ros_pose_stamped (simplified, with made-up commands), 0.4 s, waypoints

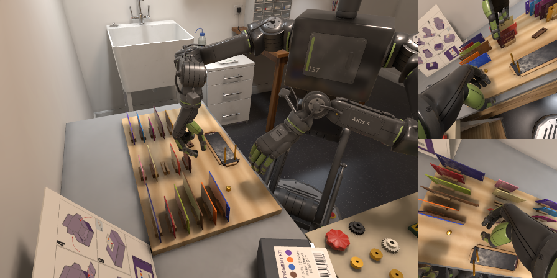R 498 -270 111, -16 50 -85, 54 -68 -50, 13, tips 15 33 124, 24 60 126, 7 61 125, -10 40 66, -22 39 60. L 430 -88 88, -9 -11 -99, -80 61 0, 35, tips 15 -22 125, 21 -71 125, 4 -72 126, -12 -73 122, -27 -75 109. Base. Camera 1046 66 618, -71 -39 -59, -48 88 0
right_pose: {position: {x: 0.4980, y: -0.2701, z: 0.1108}, orientation: {x: -0.916, y: -0.294, z: 0.001, w: 0.272}}
right_gripper: {position: 0.0128}
right_thumb: {thumb_x: 0.0150, thumb_y: 0.0327, thumb_z: 0.1240}
right_index: {index_x: 0.0240, index_y: 0.0604, index_z: 0.1258}
right_middle: {middle_x: 0.0067, middle_y: 0.0606, middle_z: 0.1249}
right_ring: {ring_x: -0.0095, ring_y: 0.0403, ring_z: 0.0660}
right_little: {little_x: -0.0215, little_y: 0.0391, little_z: 0.0597}
left_pose: {position: {x: 0.4303, y: -0.0884, z: 0.0882}, orientation: {x: 0.443, y: -0.893, z: 0.031, w: 0.066}}
left_gripper: {position: 0.0349}
left_thumb: {thumb_x: 0.0146, thumb_y: -0.0217, thumb_z: 0.1246}
left_index: {index_x: 0.0209, index_y: -0.0715, index_z: 0.1252}
left_middle: {middle_x: 0.0041, middle_y: -0.0716, middle_z: 0.1258}
left_ring: {ring_x: -0.0124, ring_y: -0.0727, ring_z: 0.1216}
left_little: {little_x: -0.0272, little_y: -0.0748, little_z: 0.1091}
base: {forward: 0.0000, left: 0.0000, turn_left: 0.000}

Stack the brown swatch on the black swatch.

right_pose: {position: {x: 0.6154, y: -0.2092, z: 0.1106}, orientation: {x: -0.905, y: -0.397, z: -0.123, w: 0.086}}
right_gripper: {position: 0.0131}
right_thumb: {thumb_x: 0.0146, thumb_y: 0.0322, thumb_z: 0.1245}
right_ring: {ring_x: -0.0095, ring_y: 0.0404, ring_z: 0.0658}
right_little: {little_x: -0.0214, little_y: 0.0396, little_z: 0.0590}
left_pose: {position: {x: 0.4297, y: -0.0888, z: 0.0883}, orientation: {x: 0.443, y: -0.894, z: 0.031, w: 0.066}}
left_gripper: {position: 0.0351}
left_thumb: {thumb_x: 0.0147, thumb_y: -0.0213, thumb_z: 0.1246}
left_index: {index_x: 0.0209, index_y: -0.0718, index_z: 0.1257}
left_middle: {middle_x: 0.0041, middle_y: -0.0715, middle_z: 0.1258}
left_ring: {ring_x: -0.0125, ring_y: -0.0730, ring_z: 0.1217}
left_little: {little_x: -0.0271, little_y: -0.0747, little_z: 0.1091}
base: {forward: -0.0001, left: -0.0001, turn_left: 0.000}
